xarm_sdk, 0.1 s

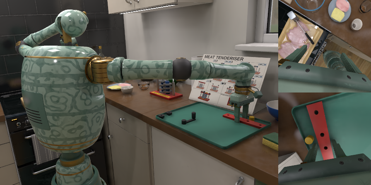R 445 -693 17, 0 0 -100, -95 30 0, 48. L 336 330 284, 29 0 -96, 0 -100 0, 110. Base. Camera -596 -968 446, 74 61 -27, 62 -78 -6
right.set_servo_cartesian([445.3, -692.8, 16.7, 179.9, -0.2, -107.6])
right.set_gripper_position(369)
left.set_servo_cartesian([335.9, 330.2, 284.1, 179.9, -17.1, 0.0])
left.set_gripper_position(850)
base.move(0.0, 0.0, 0.0)

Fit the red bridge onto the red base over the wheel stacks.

right.set_servo_cartesian([445.3, -692.1, 17.0, 179.9, -0.2, -107.6])
right.set_gripper_position(257)
left.set_servo_cartesian([336.0, 330.0, 284.1, 179.9, -17.1, 0.0])
